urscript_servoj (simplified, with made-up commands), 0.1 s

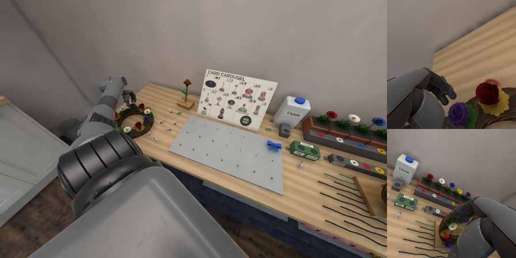R joints 30 79 2 126 74 -93 43, 520 -311 420, 0 0 -100, 100 0 0, 96, tips 17 -13 122, 29 106 123, 6 107 125, -18 107 121. L joints -5 61 34 49 60 -55 -15, 304 854 83, -2 -3 -100, -77 -64 3, 47, tips 16 -15 123, 26 -78 125, 6 -78 125, -13 -41 64. Torso joints 717. Base. Head 45 50. Camera 105 55 648, 46 46 -77, 71 -71 0
right: servoj([0.5191, 1.3770, 0.0276, 2.2068, 1.2982, -1.6239, 0.7557])
right: rq_move(0)
right: set_thumb([0.017, -0.013, 0.122])
right: set_index([0.029, 0.106, 0.123])
right: set_middle([0.006, 0.107, 0.125])
right: set_ring([-0.018, 0.107, 0.121])
left: servoj([-0.0865, 1.0614, 0.5873, 0.8516, 1.0443, -0.9658, -0.2697])
left: rq_move(131)
left: set_thumb([0.016, -0.015, 0.123])
left: set_index([0.026, -0.078, 0.125])
left: set_middle([0.006, -0.078, 0.125])
left: set_ring([-0.013, -0.041, 0.064])
set_torso([0.717])
set_base([0.000, 0.000, 0.0000])
set_head([0.7852, 0.8710])

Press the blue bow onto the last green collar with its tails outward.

right: servoj([0.5138, 1.3764, 0.0311, 2.2081, 1.2971, -1.6224, 0.7548])
left: servoj([-0.1808, 1.0561, 0.6313, 1.0236, 1.0238, -1.0266, -0.1568])
left: set_thumb([0.017, -0.015, 0.123])
left: set_ring([-0.013, -0.041, 0.066])
set_base([0.000, 0.000, -0.0002])
set_head([0.7836, 0.8710])
